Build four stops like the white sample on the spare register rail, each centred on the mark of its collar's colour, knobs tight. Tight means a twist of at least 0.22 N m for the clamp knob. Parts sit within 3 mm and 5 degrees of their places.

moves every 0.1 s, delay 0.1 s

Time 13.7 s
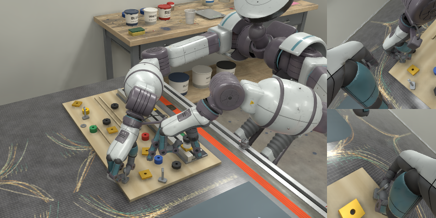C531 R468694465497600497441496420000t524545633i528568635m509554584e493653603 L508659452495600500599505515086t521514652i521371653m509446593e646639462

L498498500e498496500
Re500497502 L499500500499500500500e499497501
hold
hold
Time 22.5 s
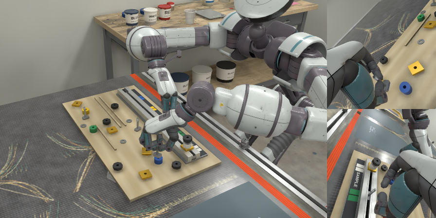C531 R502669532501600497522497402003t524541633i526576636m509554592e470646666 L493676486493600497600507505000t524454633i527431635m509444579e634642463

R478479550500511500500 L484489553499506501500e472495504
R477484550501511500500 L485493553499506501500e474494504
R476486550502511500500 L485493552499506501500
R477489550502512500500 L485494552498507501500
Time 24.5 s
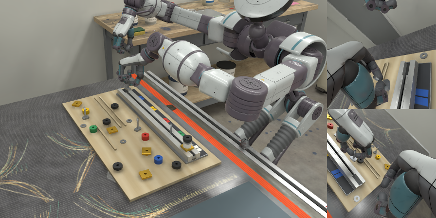C531 R454655637501600500442500419003t524541633i526576636m509554592e505641757 L461674594479597491591516461000t525454633i527431635m509444579e566636493

R490505522501505500500 L488516540500505502500
R496503509 L492520528500504502500
R499500501 L495515514
hold
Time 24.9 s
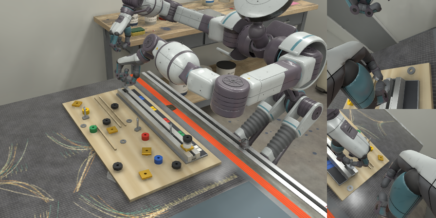C531 R450657645501600500437501422003t524541633i526576636m509554592e511641763 L456681609477597492588517455000t525454633i527431635m509444579e555639503

L500501501
R500500500
hold
L500501499499503500500
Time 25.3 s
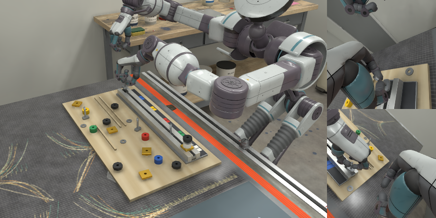C531 R450657645501600501437501422003t524541633i526576636m509554592e511641763 L456681610476597492588518455000t525454633i527431635m509444579e554641504

L500502498498506499500
L500503497497508499500
L500503498497509499500
L500503498498508499500t500496498i501504499
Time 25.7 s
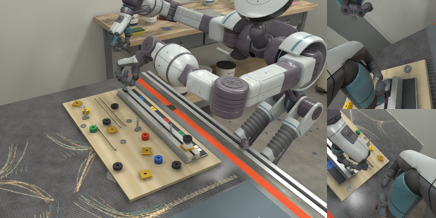C531 R450657645501600501437501422003t524541633i526576636m509554592e511641763 L456683609476597491584515447000t525454633i527431635m509444579e554640504

L500503499499504499500
L501503500
L502502502
L502501502
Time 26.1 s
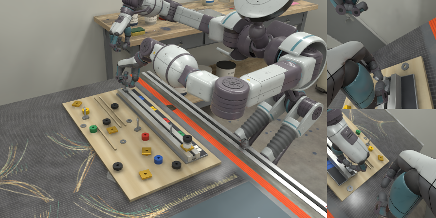C531 R450657645501600501437501422003t524541633i526576636m509554592e511641763 L456684609477597491581514443000t525454633i528431636m509444579e555641503

L501502501e500497500
L500503500
hold
hold
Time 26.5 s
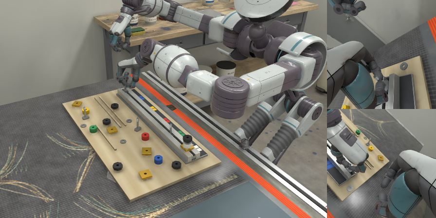C531 R450657645501600501437501422003t524541633i526576636m509554592e511641763 L457685609477597491581514443000t525454633i528431636m509444579e555640503

hold
L498503498503500494500
L495506497507500488500
L494508497508500487500
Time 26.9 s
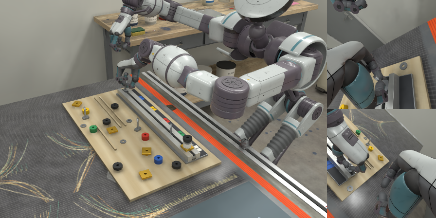C531 R450657645501600501437501422003t524541633i526576636m509554592e511641763 L456685609482598493581511443000t525454633i528431636m509444579e555641504

L496507496506500490500
L501503493503500494500
L506501488
L512501480501499500500t500499500i500501500e515499483
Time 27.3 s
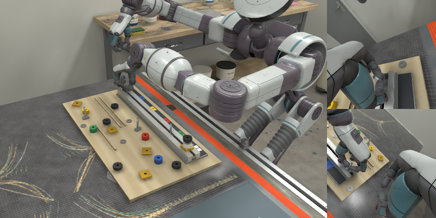C531 R450657645501600501437501422003t524541633i526576636m509554592e511641763 L457688606495600500582504444000t525454633i528431635m509444579e555644503

L517501472501497500500t500501500i500499500
L522501463501492499500
L525501457501488498500t500501500i500499500
L527501454501491499500t500501500i500499500e539499467
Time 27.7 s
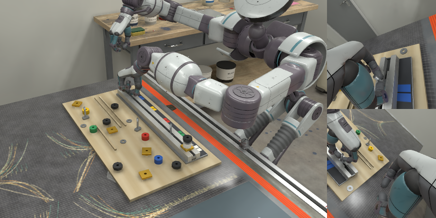C531 R450657645501600501437501422003t524541633i526576636m509554592e511641763 L464688594495600501587505450000t525455633i528429636m509444579e563644495

L529501453500496499500t500503500i500497500e542499467
L529500451500499499500t500504500i499497500e544500469
L529500451t500502500m500500501e547502470
L528499451i500499500e546501474
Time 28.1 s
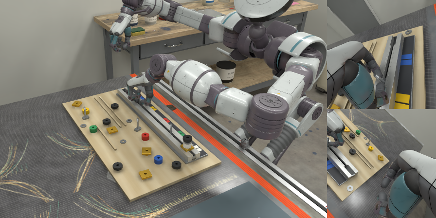C531 R450657645501600500437501422003t524541633i526576636m509554592e511641763 L477688571495600502590505456003t525458633i527426636m509444579e585644478

L529501452e547502476
L528500454e546502479
L525500457e544501482
L520500467
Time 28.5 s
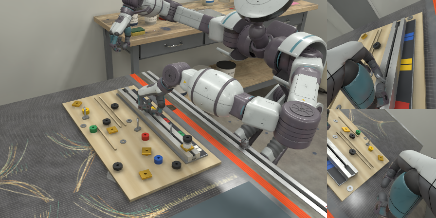C531 R450657645501600501437501422003t524541633i526576636m509554592e511641763 L489688552495600502590505456003t525458633i527425636m509444579e605646469

L513500476
L506500488
L502500496
Lm500501502
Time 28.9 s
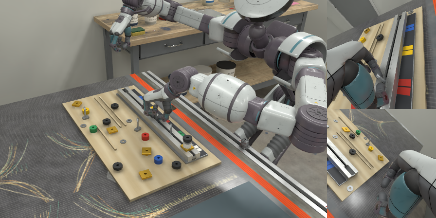C531 R450657645501600501437501422003t524541633i526576636m509554592e511641763 L493688546496600502589505456003t525458633i527425636m509444579e611646467

hold
R500499498t500498500i500501499 L500498500t500501500i500499500
R496497489500501500500 L500487500t500504500i499495499m500501505
R492494478499502500500 L499475500t500508500i499492499m500500507
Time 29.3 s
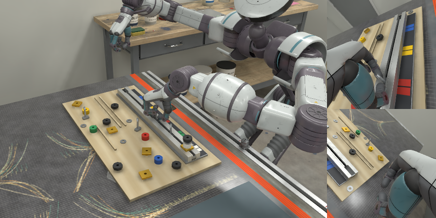C531 R450656643501600501437501423004t524540633i526576635m509554592e510641761 L493686546496600502590504456005t524459633i527424636m509445583e611645467

R487495465499503501500m500500501 L496471499500498500500t500511502i498490500m500500508
R484497456500503501500 L490475497500495500500t500510501i498490500m500500506e492484503
R482500451500503501500 L476482494500489500500t500508500i499492500m500500504e485485505
R481502449500504501500e467497458 L462488491500483500500e473487510
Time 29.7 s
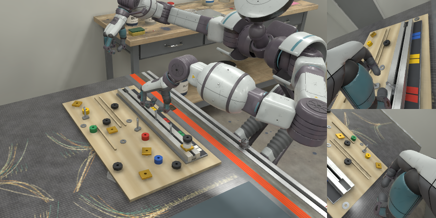C531 R444655629501600500434500425005t524539633i526577635m509554593e500641752 L490676545496600502592504460021t524471634i525412635m509446591e609641468

R480504449499504501500e469497457 L453496489500479500500i500498500e467492513
R480504448499504501500e472498456 L448501488499476501500e464493515
R481506449499504502500e474500456 L448509487499476501500m500500501e462496518
R482508449499503502500e477501456 L449514488499476502500e461499520
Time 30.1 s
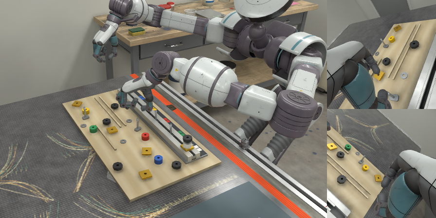C531 R435656605500600500429500430005t524539633i526577635m509554593e484640728 L467675540496600501600504494026t524474634i525409635m509445592e592636475

R482510449499503502500e479502456 L453524489499478502500e465506519
R481512449499504502500e481502455 L459531491499481502500e469511518
R482515450499504502500e484503456 L473535493499487501500e479514512
R482517451499504502500e486505456 L486531496499493501500
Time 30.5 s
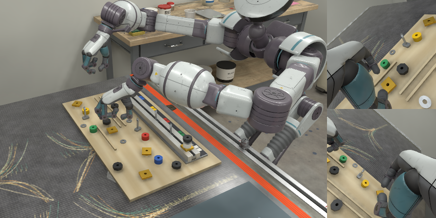C531 R429661586499600499426499433005t524539633i526577635m509554593e478640714 L452685536496600500598504520026t524474634i525409635m509445593e581638481

R483521453499504502500e488507457 L496519498
R485525456499503501500e491509462
R487532462499503501500e493512466
R488537469499502502500e496516475
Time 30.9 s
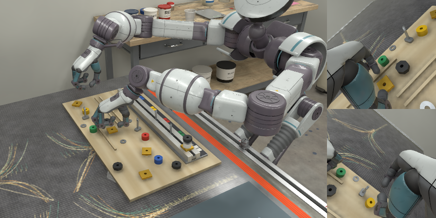C531 R422670567499600499423498436005t524539633i526577635m509554593e472643695 L450692535495600499597505523026t524474634i525409635m509445593e579642482

R492536481e498515486
R495528491499501501500
R499516497
R500506500 L500499501
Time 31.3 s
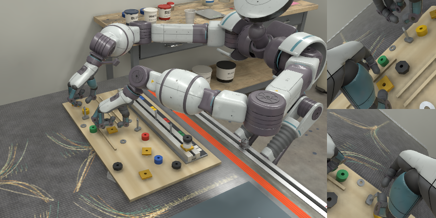C531 R419683560498600498422497438005t524539633i526577635m509554593e471648688 L450692535495600499597505523026t524474634i525409635m509445593e579642482

hold
hold
R500512501 L500508500
R500524501t500502500i500499500 L500514501
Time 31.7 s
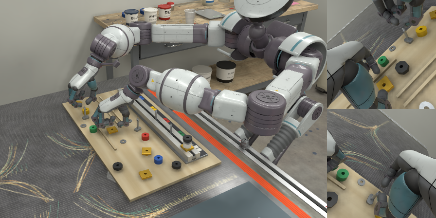C531 R419684560497600498422496438005t524539633i526577635m509554593e471649688 L450692535495600499597505523026t524474634i525409635m509445593e578642482

R500527501t500505500i501496500 L500516501
R499520500t500505500 L499512500500500501500
R500511500t500504500i501495500
Rt500503500i500496500
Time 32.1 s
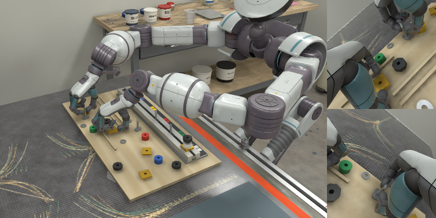C531 R419693560497600498422497438000t524544633i527573635m509554593e472654689 L449696535493600499597507523026t524474634i525410634m509445593e579645482

Rt500503500i500496500 L500507500
Rt500499500i499500500
Rt500500499i500499499m500500499 Li500499502
Rt501503498i501497498m500500496
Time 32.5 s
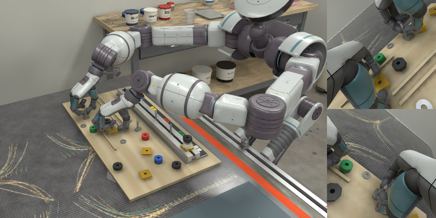C531 R419694560497600498422496438000t524545633i527571635m509554593e472654689 L450696535492600499597508523026t524474634i525410634m509445593e579645482

Ri501496498
Rt501504498i501496498m500500496 Li499499503
Rm500500496
Rm500500496
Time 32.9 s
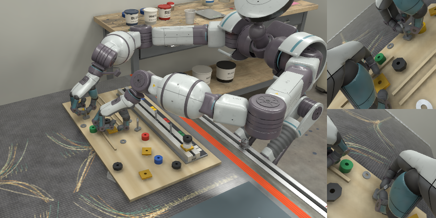C531 R419694560497600498422496438000t525546633i528569634m509554588e472654689 L450696535492600499597508523026t524474634i525410635m509445593e579645482

Rt500504499m500500496
R498502499m500500496
Rm500500496
hold
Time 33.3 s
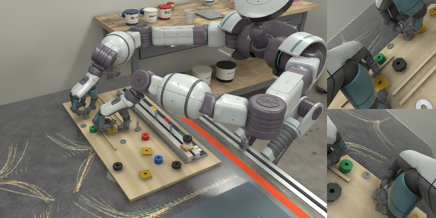C531 R419694560497600498422496438000t524546633i528569634m509554583e472654689 L450696536492600499597508523026t524474634i525410635m509445593e579645482

Ri500496499m500501497
Li500498502
L500506499t500496500i501503501
L500503499t500495500i501505500
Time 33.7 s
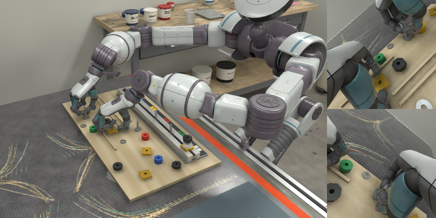C531 R419694560497600498422496438000t524546633i527569635m509555579e472654689 L450696536492600499597508523026t524474634i525410635m509445593e579645482

L500501499
Lt500501500i500505500
Li500501500
Lt500500499i500502499m500500499
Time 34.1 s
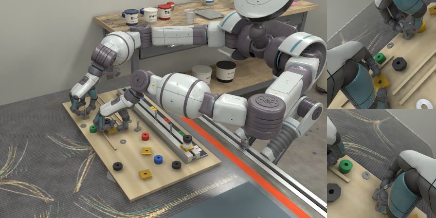C531 R419694560497600498422496438000t524546633i527569635m509555579e472654689 L450696535494600499597506523020t524471634i525416635m509445593e579645482

Lt500497498i500503498m500501496
L499500500t500496499
Lt500495499i501504499m500500496
Lm500500496
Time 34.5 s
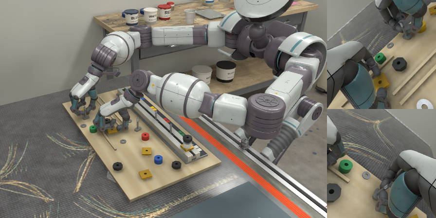C531 R419694560497600498422496438000t524546633i527569635m509555579e472654689 L450696535494600499597506523018t524470633i526417634m509446589e579645482

Li500504500m500500496
Lt500496499m500500496
Li500505499m500500496
R501496502500499500500e500494503 L501495500500499500500i501505499m500500496
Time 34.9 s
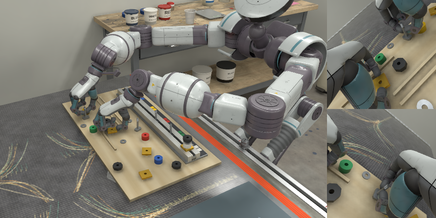C531 R419694560497600498422496438000t524546633i527569635m509555579e472654689 L450695535494600499597506523017t524468634i526417635m509446583e579645482

R503486504501496501500 L502484501500498500500
R509478511501490501500 L507473503500491500500m500499497e499482501
R517477521502481502500 L516466505500481500500e497476503
R523482531502474502500 L524467509499473499500e492475507
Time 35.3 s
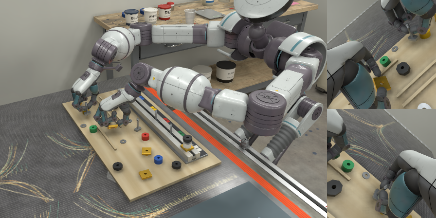C531 R421688563496600499428496430000t524546633i527569635m509555579e472651692 L452688536494600499595506532016t524468634i526418635m509445580e579642482

R526486535502471503500 L529473511499467499500e489476510
R526491536502469503500 L531481512499463499500e483482514
R527493536502468503500 L532485511500461499500e480484517
R528497536502468502500 L533490511500460498500e478475521
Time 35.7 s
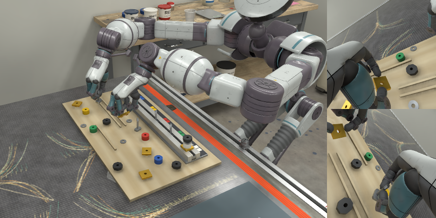C531 R432683577490600499464496407000t524546633i527569635m509555579e476650708 L464678540494600497569506572017t524468634i526418635m509445579e575633485

R528496536501468503500e508499520 L533491511499459498500e480455525
R528497537501468503500 L533493512499459498500e483442529
R528500538500468503500 L534494511499459498500e486440532
R527501537499468503500 L533496510499460497500e489443533
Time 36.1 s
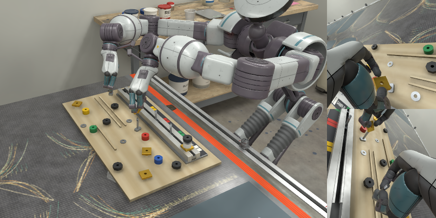C531 R443681592486599495509497400000t524546633i527569635m509555579e481651723 L478675544496600496518505598017t524468634i526418635m509445579e569618494

R527503536500469502500 L533499510500461497500e491450533
R523505531500473502500 L528501508500465498500e494459529
R518507524500479501500 L522504506500473498500e496470523
R511507515500486500500 L514504503500482498500e496483516
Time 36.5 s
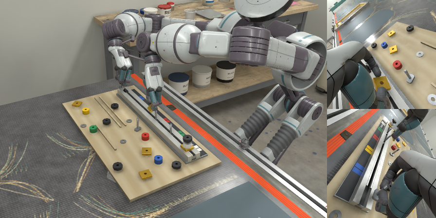C531 R454683607484598487551497414000t524546633i527569635m509555579e488652735 L492676549500600495463505593017t524468634i526418635m509445579e565594508

L506502501e497493508
hold
hold
L500500500500500499500
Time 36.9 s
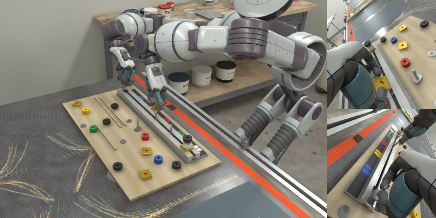C531 R456684608485598486555496417000t524546633i527569635m509555579e489653736 L493676549502600495457505590017t524468634i526418635m509445579e565593510

hold
hold
R501499501
hold
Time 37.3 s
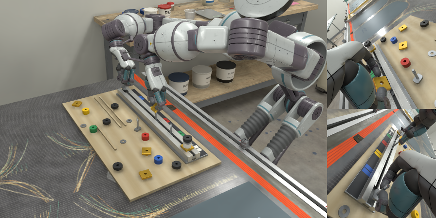C531 R456684608485598486555496417000t524546633i527569635m509555579e489653736 L493676549502600495457506590017t524468634i526418635m509445579e565593510

hold
hold
L501501500500500502500e502496501
L502501499499500503500e504489504
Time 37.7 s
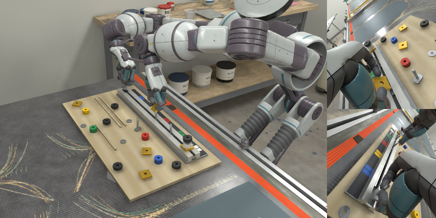C531 R456684608485598486555497417000t524546633i527569635m509555579e489653736 L493676549502600495457506590017t524468634i526418635m509445579e565593510

R501500500 L502500499498500504500e505486505
L502500499498499504500e505486505
L502501499499499504500
L502502499499500504500
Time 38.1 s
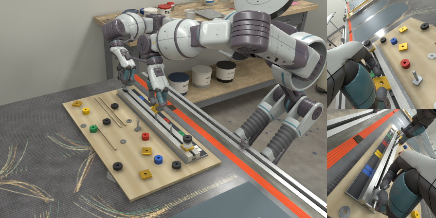C531 R456684608485598486555496417000t524546633i527569635m509555579e489653736 L494677548496600492456505590017t524468634i526418635m509445579e566588512

L501505499
L500509499
L500515500t501497498m500499499
L500519500
